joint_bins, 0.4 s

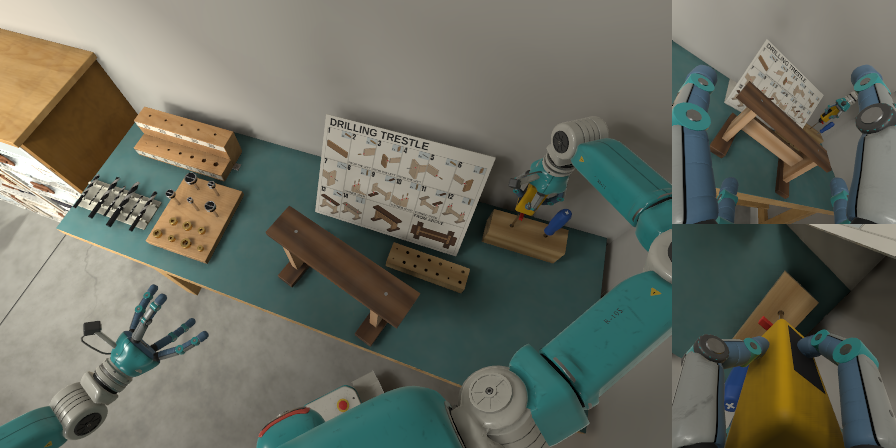R joints 49 102 -67 79 -71 74 -141, 355 -666 214, 0 1 -100, 63 -78 -1, 34, tips 0 -25 121, 23 0 122, 0 23 122, -24 0 121. L joints 87 77 -114 130 -89 -32 -11, 419 132 309, 45 -89 -8, 5 -7 100, 126, tips 0 73 123, 73 0 123, 0 -73 123, -73 0 123. Torso joints 570. Base. Camera 116 -114 1025, 42 -13 -90, -42 -91 -7

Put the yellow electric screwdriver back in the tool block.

119 121 125 126 127 115 128 39 128 128 128 128 128 128 128 128 128 128 128 128 128 128 128 128 128 128 128 255 128 128 128 128 128 128 128 128 128 128 128 128 128 128 128 128
